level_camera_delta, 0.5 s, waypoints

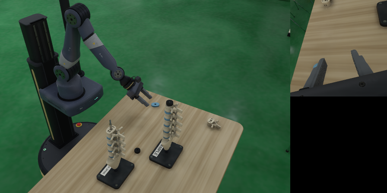R 12 982 1168, 71 68 -18, -26 1 -97, 54. Base. Camera 1089, 0 63 77, 100 0 0

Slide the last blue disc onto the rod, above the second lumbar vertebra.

R515547581499463497500
